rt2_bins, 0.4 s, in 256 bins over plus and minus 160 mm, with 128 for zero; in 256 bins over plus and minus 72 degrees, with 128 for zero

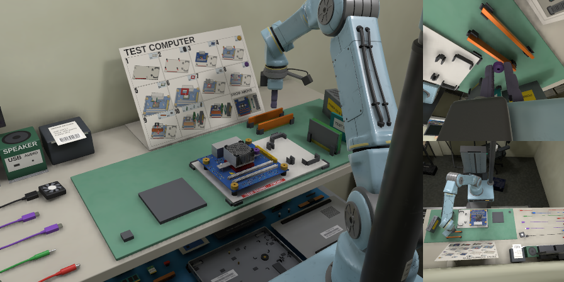R 595 -202 94, 0 -1 -100, 76 -65 0, 17. Base. Camera -257 564 625, 73 -46 -50, -55 -84 -2

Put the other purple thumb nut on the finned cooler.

0 93 202 141 128 128 203 230 128 128 128
